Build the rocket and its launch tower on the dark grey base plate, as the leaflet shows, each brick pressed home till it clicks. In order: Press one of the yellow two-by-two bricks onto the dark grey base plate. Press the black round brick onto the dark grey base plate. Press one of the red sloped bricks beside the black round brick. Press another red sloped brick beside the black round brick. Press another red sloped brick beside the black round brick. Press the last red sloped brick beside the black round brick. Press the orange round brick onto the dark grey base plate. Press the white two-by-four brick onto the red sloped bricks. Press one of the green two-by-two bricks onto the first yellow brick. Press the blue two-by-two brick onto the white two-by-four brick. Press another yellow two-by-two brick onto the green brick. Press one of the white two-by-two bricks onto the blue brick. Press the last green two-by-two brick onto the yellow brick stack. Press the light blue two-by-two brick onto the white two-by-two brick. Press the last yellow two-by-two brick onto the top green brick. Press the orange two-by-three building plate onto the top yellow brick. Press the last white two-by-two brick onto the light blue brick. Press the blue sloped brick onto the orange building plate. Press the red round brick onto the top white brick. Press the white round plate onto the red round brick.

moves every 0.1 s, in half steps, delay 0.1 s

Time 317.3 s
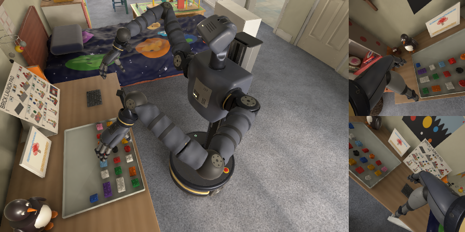C548 R418659477500600500415500447096t515488623i521606624m504606625r487607622l472604602e491599550 L448652350500600500585500553096t515512623i521394624m504394625r487393622l472396602e531636323

hold
Rm500498500
Ri498500500m500481499r500489501l500498501
Ri496500500m500456485r500458494l502476507
Ri495500500m502445462r502437467l506446496
Rm502459456r503449447l507439468
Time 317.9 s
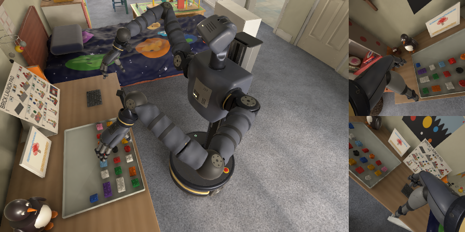C548 R418659477500600500415500447086t515488623i518605624m504572617r487577620l473589608e491599551 L448652350500600500585500553096t515512623i521394624m504394625r487393622l472396602e531636323

Ri498500500m502482469r502477457l505461455
Rl501489465
Rm500499494r500500496l500500486
Rt500501500i500499500m500500495r500501495l500501493
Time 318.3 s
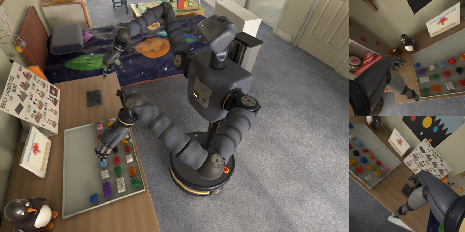C548 R418659477500600500415500447072t515488623i516605624m506543578r490539571l478538564e491599550 L448652350500600500585500553096t515512623i521394624m504394625r487393622l472396602e531636323

Rt500509501i500491501 L516500497500502500500
Rt500513501i500489501 L539500490500506500500
Rt500515501i500485501 L565500482500508500500
Rt500513500i500486500 L586500476500512500500
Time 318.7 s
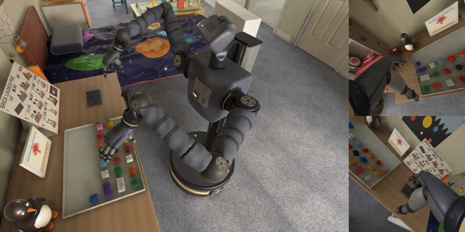C548 R418659478500600500415500447056t515498624i516595625m506543574r490540566l478539559e491599550 L453652349500600500586500551096t515512623i521394624m504394625r487393622l472396602e534637321

Rt500513500i500487500 L599500476500516500500
Rt500506500i500496500 L603498475501516498500
Rt501518499i501484499m500500498r500500498l501501499 L603500475501516498500
Rt500504500i500496500m500500501r501500500l501500500 L601500475501518498500
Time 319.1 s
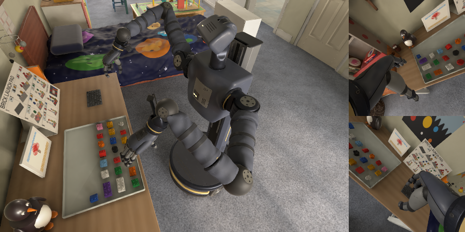C548 R418659477500600500415500447036t515511624i516582625m506543574r490540566l478539559e491599551 L474652343500600500591500541096t515512623i521394624m504394625r487393622l472396602e552641312

Rt500501500m500500501r500500501 L602500473501520498500e616504480
Rt499496500i499505500r500500501l500500501 L604500474503520499500
Ri499502500 L603498475502520501500
L603500475500520500500
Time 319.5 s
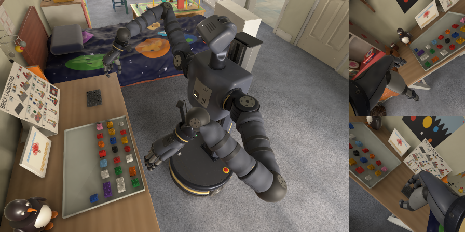C548 R418659477500600500415500447030t515516624i515578625m506543574r490540566l479539559e491599551 L497652338500600500596500528096t515512623i521394624m504394625r487393622l472396602e577642308

L601500475501520498500
L601498475501520498500
L601498475501520498500
L604500474501520498500
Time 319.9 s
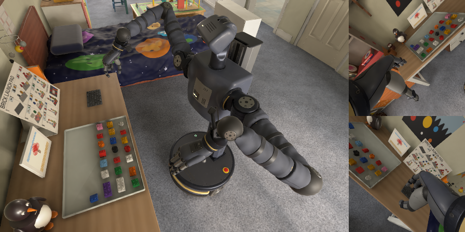C548 R418659477500600500415500447030t515516624i515578625m506543574r490540566l479539560e491599551 L519652333500600499599500513096t515512623i521394624m504394625r487393622l472396602e607642313

L604500474502520501500
L601498475502518501500e614482587
L601500475500518500500
L602500473501518498500
